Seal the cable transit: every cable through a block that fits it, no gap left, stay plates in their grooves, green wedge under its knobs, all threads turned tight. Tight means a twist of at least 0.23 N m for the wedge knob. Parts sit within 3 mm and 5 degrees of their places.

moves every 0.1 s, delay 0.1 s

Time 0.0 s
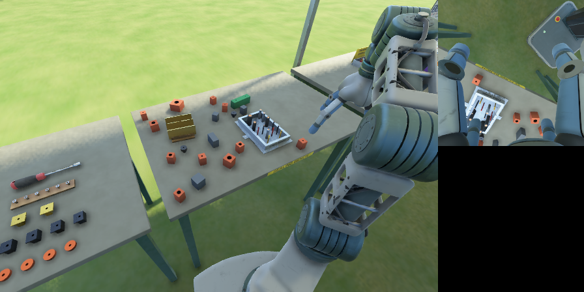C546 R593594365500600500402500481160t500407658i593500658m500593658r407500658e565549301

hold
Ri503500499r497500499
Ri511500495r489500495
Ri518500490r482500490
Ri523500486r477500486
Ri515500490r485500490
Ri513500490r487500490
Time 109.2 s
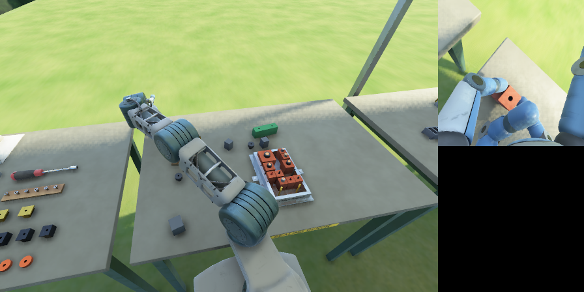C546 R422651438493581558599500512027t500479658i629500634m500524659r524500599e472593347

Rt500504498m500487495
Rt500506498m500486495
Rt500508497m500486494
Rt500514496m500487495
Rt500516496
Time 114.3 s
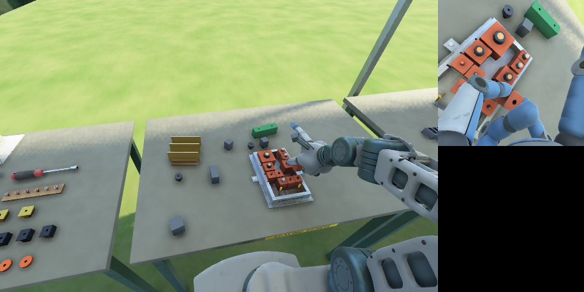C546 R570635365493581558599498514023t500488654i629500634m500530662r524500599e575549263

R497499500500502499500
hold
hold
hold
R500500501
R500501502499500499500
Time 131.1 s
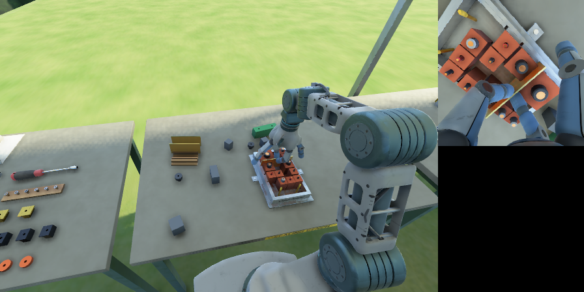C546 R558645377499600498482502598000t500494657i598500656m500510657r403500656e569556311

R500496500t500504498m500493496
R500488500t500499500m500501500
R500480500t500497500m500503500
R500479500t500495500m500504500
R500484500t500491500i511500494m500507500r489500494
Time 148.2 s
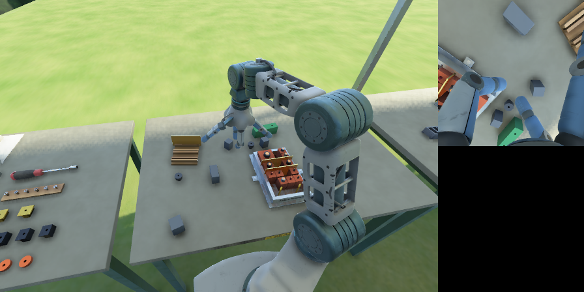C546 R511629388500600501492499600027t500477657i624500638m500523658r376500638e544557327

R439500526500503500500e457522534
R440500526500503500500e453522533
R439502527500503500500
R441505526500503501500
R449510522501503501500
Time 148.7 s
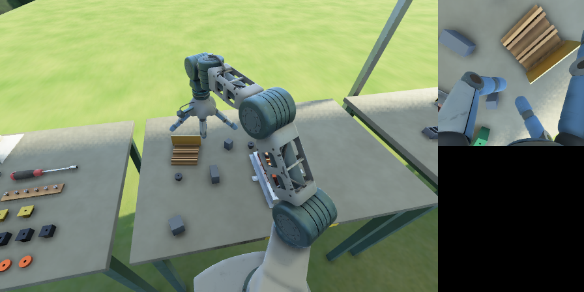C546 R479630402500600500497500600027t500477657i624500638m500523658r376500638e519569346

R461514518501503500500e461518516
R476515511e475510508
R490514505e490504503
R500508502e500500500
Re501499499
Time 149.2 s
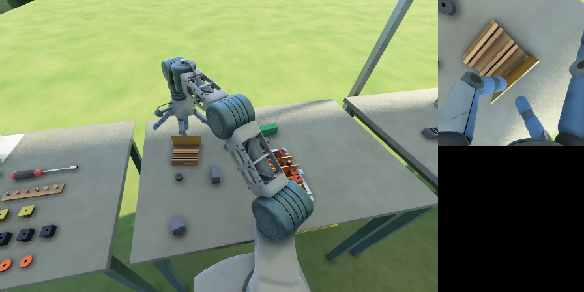C546 R464637409501600500501500600027t500477657i624500638m500523658r376500638e507575351

hold
hold
R500499500
hold
R500501500t500505500m500495500
R500507501
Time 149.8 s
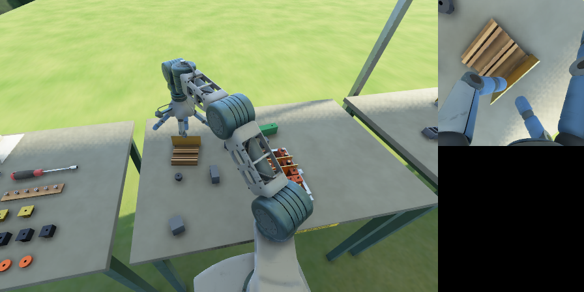C546 R464637409500600500501500600027t500477657i624500638m500523658r376500638e507574350

R500514502t500505500m500495500
R499517502t500505500m500494500
R499517501t500505500m500495500
R500512500t500505500m500494500
R501506500500500501500t500505500m500494500
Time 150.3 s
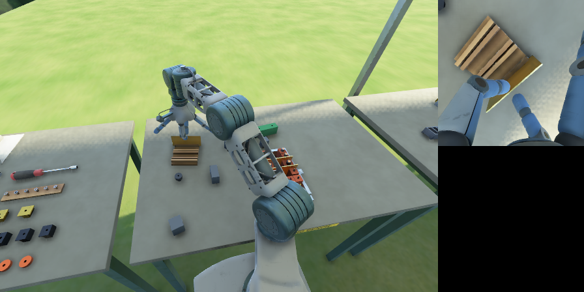C546 R464643409500600500501500600012t500485658i624500638m500515658r376500638e507576351

R501502500t500505500m500494500
Rt500505500m500494500
Rm500497500
Rt500504497i498500502m500492495r501500501
Rt500508494i494500505m500485490r504500504
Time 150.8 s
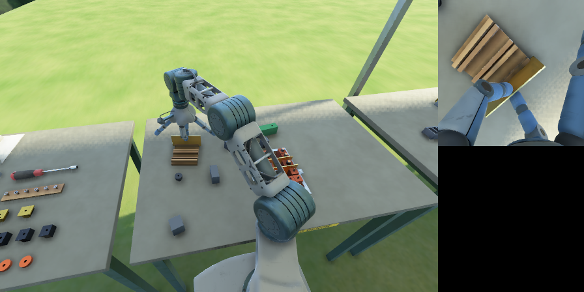C546 R464645409500600500501500600000t500491658i624500638m500510659r376500638e508576352

Rt500511492i493500506m500481487r507500506
Ri493500506m500483489r507500506
Rt500511494i493500505r507500506
Ri493500505r507500505
R500499500i493500505r507500505
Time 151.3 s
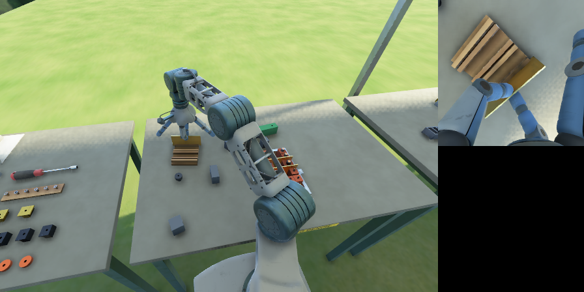C546 R464645409500600500501500600000t500491656i615500646m500508657r384500645e508576352

R500495500i493500505r506500504
R501489500i493500505r507500504
R503476499i493500504r506500504
R508465496500499500500r506500504
R525465487500498500500r506500503
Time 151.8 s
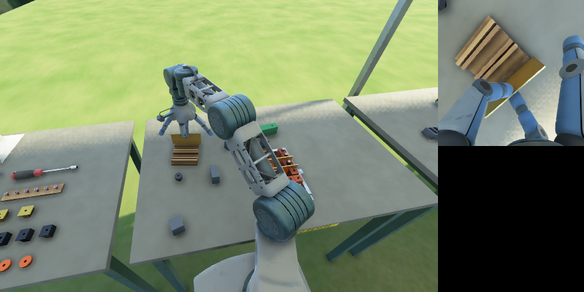C546 R465640409499600500501500600000t500491656i606500652m500508657r393500651e508575351

R544471477499497500500i496500502r502500501
R557481471499497500500
R559490469500497500500i496500502r502500501
R559496468500497499500
R561498468499497499500
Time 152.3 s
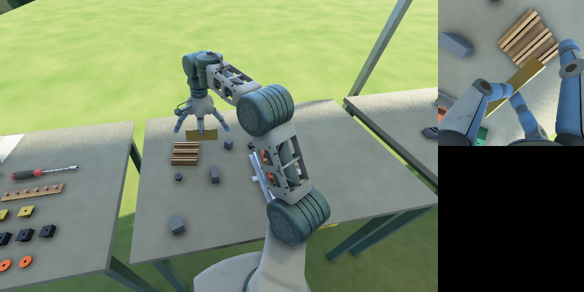C546 R489627396499600501495499600000t500491656i600500655m500508657r398500654e533559334

R561500469499497500500i498500501
R560500469499497500500
R560500469499497500500
R560500469499497499500
R560500469499497499500
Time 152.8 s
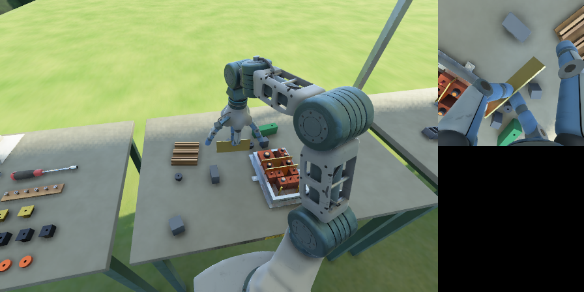C546 R521627380499600501490499599000t500491656i598500656m500508657r400500655e555551313

R560499469499497499500
R560499469499497500500
R559500470499497500500
R552502473
R541503478499498499500
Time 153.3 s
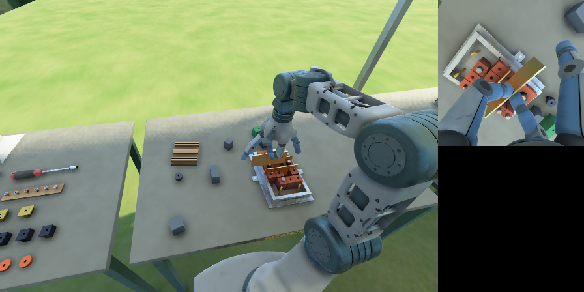C546 R552627364499600501484499599000t500491656i598500656m500508657r400500655e569549293

R526505487
R513506494e506501495
R504505499
R501502499
hold
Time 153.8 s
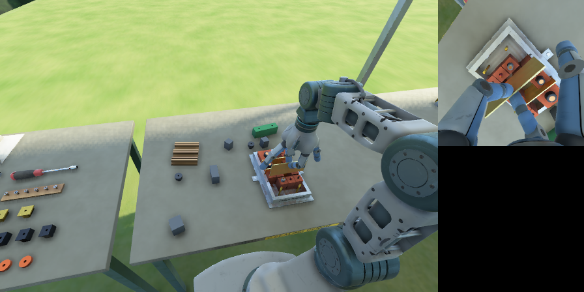C546 R562630359500600500482500598000t500491656i598500656m500508657r400500655e572549289

hold
hold
R500500500502500501500
R500500499504500502500
R501501498504500502500
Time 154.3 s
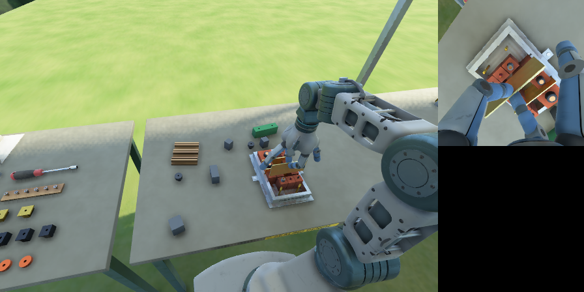C546 R562630358499600502483498598000t500491656i598500656m500508657r400500655e572549287

R500504499
R500506500
R500506500
R500505499
R500505500
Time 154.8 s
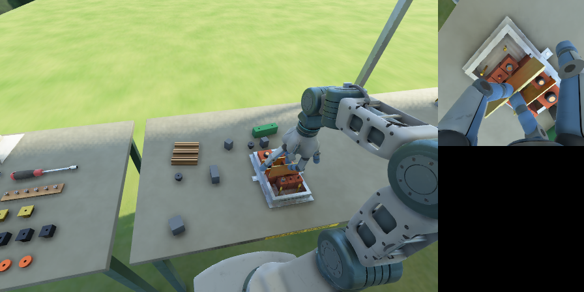C546 R562632358498600504483495598000t500491656i598500656m500508657r400500655e572549286

R500506500
R500506500
R500505500
R500505500
R500506500
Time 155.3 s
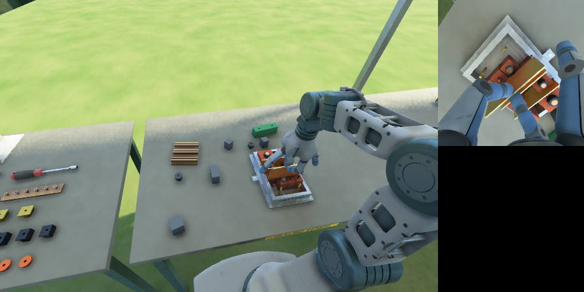C546 R562635358498600504483495598000t500491656i598500656m500508657r400500655e572549287

R500506500
R500506500
R500506500
R500506500
R500505500
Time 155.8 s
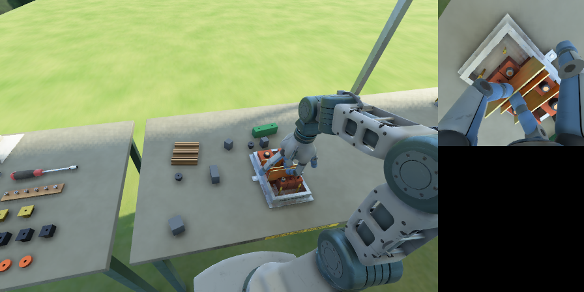C546 R562639358498600504483495598000t500491656i598500656m500508657r400500655e572549288

R500505500
R500505500
R500506500
R500506500
R500505500
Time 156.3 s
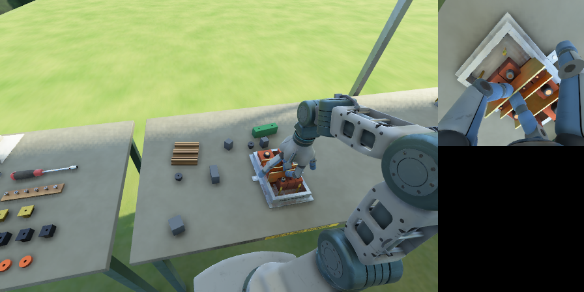C546 R562642358498600504483495598000t500491656i598500656m500508657r400500655e572549289

R500504500
hold
R500500500
hold
hold
R500498500t500507496m500488493r501500500
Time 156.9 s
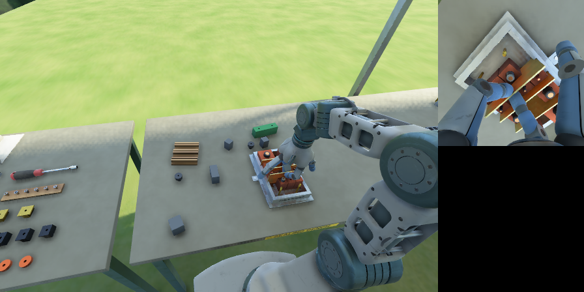C546 R562643358498600504483495598000t500491656i598500656m500508657r400500655e572549290

R499496501t500502499m500497498r501500500
R496490504500503500500t500498500m500502500r499500500
R490484509500507500500t500496500m500504500r499500500
R478484521499513500500t500493500i503500498m500507500r496500498
R465488535499518500500t500481499i514500492m500519500r488500493
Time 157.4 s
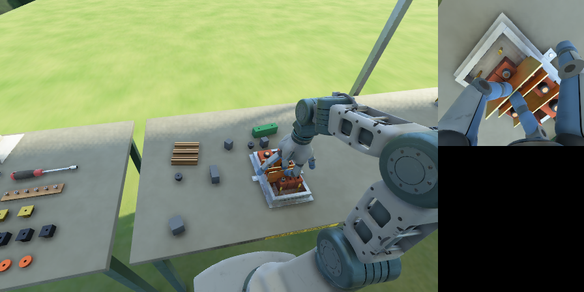C546 R559638361498600504490495599005t500486658i598500656m500511657r399500655e570549293

R454494545498522500500t500473498i517500490m500529500r487500492
R451498547498524500500t500475500i517500489m500530500r487500491
R450499547499524500500t500482501i513500490r492500494
R450500548500524500500t500492501i510500492r494500495
R450501548500524500500i507500494r494500495e467517550
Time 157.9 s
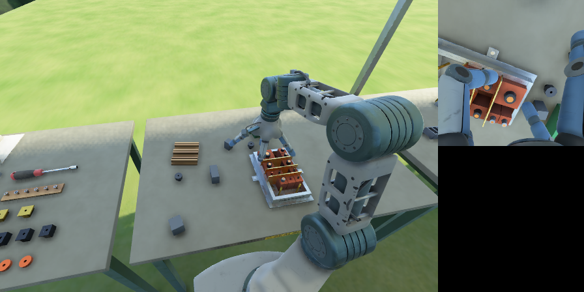C546 R535635384499600501530499595069t500456657i618500643m500544657r384500645e556553319

R452503547500524500500r494500495
R458508541500521500500r495500495
R466512533500518500500r496500496
R479513520500512500500
R492512509501506501500
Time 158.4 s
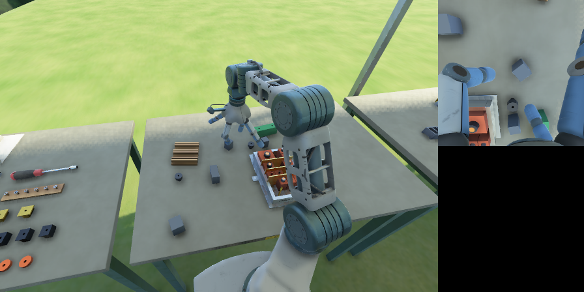C546 R514639405500600499564500577073t500454657i624500638m500546657r377500639e541562340

R499508502501502501500
R501503500
hold
hold
hold
R500507500500501500500t500512500m500488500
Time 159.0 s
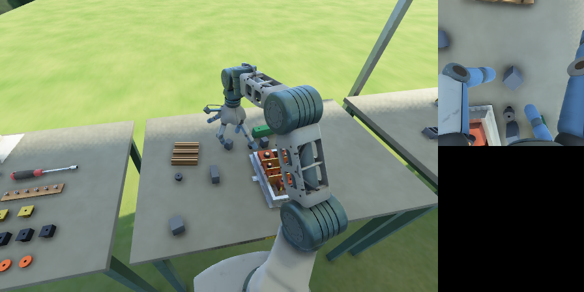C546 R513642406500600500566500575073t500454657i624500638m500546657r376500638e540563341

R500514500
R500518500500501500500t500512500m500488500
R500517500t500512500m500488500
R500512500t500512500m500488500
R500506500t500510500m500488500
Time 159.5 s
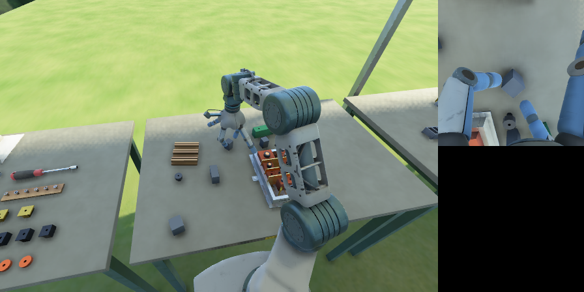C546 R513649406500600500567500574041t500471658i624500638m500531657r376500638e540565342

R500502500t500503499m500495499
Rt500503500m500496500
Rt500504499m500495498
R500499500t500508497i497500503m500489495r503500503
R500495500t500512494i493500506m500482491r507500506
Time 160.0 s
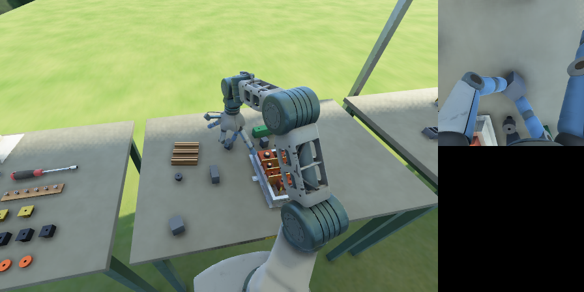C546 R513650406500600500567500574025t500478657i623500639m500523657r376500639e540565342

R501489500500501500500i493500506r507500506
R503476498500503500500i493500506r507500506
R507464494500507500500i493500505r507500505
R522461481500511500500i493500505r507500505
R537466468500515500500i493500505r507500505
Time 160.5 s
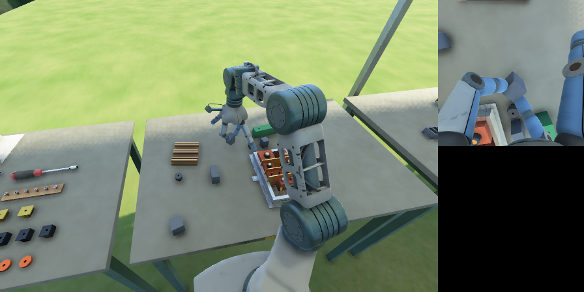C546 R517637402500600500574500568024t500479656i613500647m500522657r387500647e544559336

R548477460500517500500i493500505r507500505
R551487457500517500500i493500504m500482491r507500504
R552495456499517500500i497500502r504500502e535488453
R554498455499517500500e533491454
R554500455499517500500i498500501r503500502e529492453
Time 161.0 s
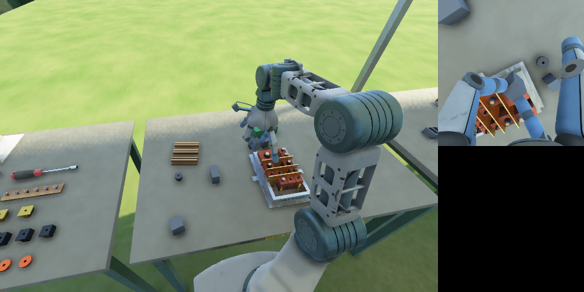C546 R543630381499600501591500542024t500479656i606500652m500522657r395500652e561551311

R551501456499517500500i499500501r505500503e524494454
R545502461499515500500e519496461
R537503469499512499500i499500500r501500500
R523505481499508499500i503500498
R511507491499504500500i503500498r501500500
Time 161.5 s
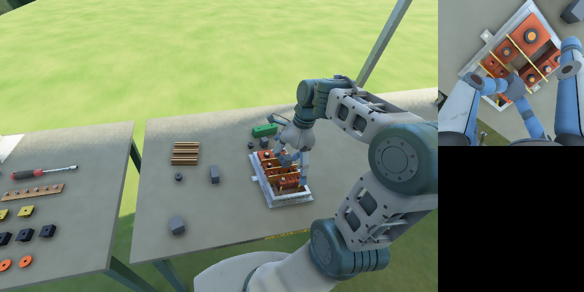C546 R564631363500600501598500519024t500479656i605500653m500522657r399500654e570549293

R504505497i499500500r503500501
hold
hold
Ri496500502r502500501
Ri495500502
R500500500501501500500
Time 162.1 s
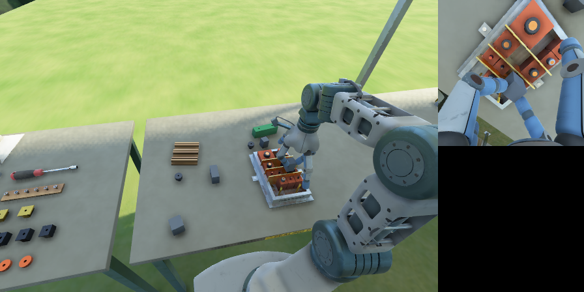C546 R565633362500600500598500518024t500479656i602500654m500522657r402500656e570549292

R499501499502503501500i496500502
R499502499503503501500
R500503500
R500505500
R500506500
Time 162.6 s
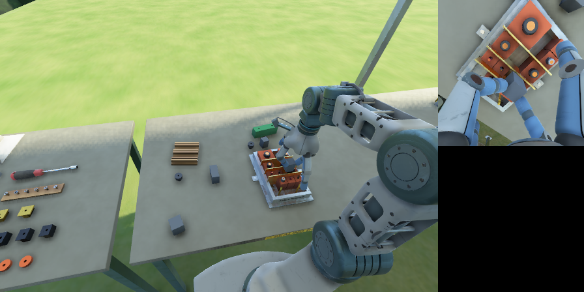C546 R565634362499600503599501515024t500479656i598500656m500522657r403500656e571549290

R500506500
R500505500
R500506500
R500506500
R500506500
